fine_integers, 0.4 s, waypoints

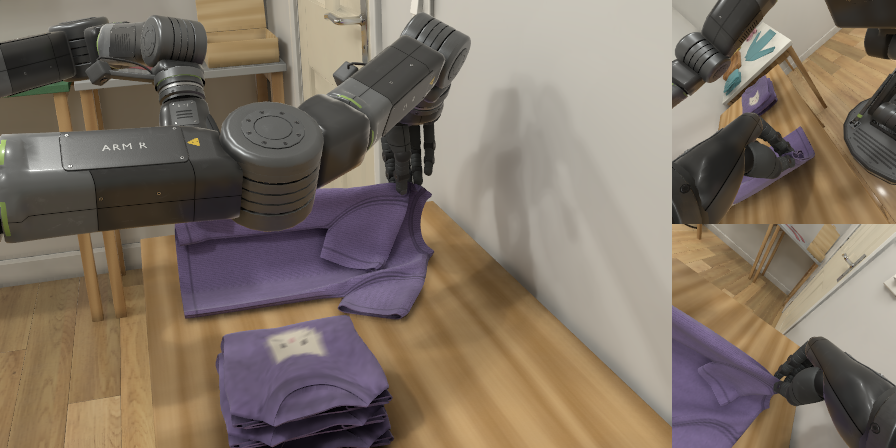R 652 -11 112, 0 0 -100, 21 98 0, 1, tips 15 37 125, 21 53 126, 1 52 125, -12 48 122, -27 49 109. L 366 39 113, 0 0 -100, 17 99 0, 0, tips 16 -38 126, 22 -51 126, 8 -51 126, -12 -47 122, -28 -49 109. Base. Camera 147 -993 489, 36 86 -37, 91 -40 -5
65242,-1095,11179,-3280,-31219,50,72,1466,3658,12489,2092,5268,12628,117,5191,12548,-1245,4760,12206,-2720,4885,10918,36553,3940,11259,2631,31294,-37,0,1605,-3758,12562,2250,-5133,12601,833,-5062,12569,-1250,-4705,12202,-2792,-4931,10893,0,0,0

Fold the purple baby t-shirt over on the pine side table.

65710,1428,8519,-3763,-31227,1,0,2054,8016,10006,1846,2741,11328,480,3947,11871,-1241,4744,12199,-2710,4881,10918,36995,6459,8655,2626,31303,9,0,2115,-8276,9954,1754,-2555,11304,532,-3912,11910,-1246,-4680,12192,-2775,-4949,10891,-7,-5,-3
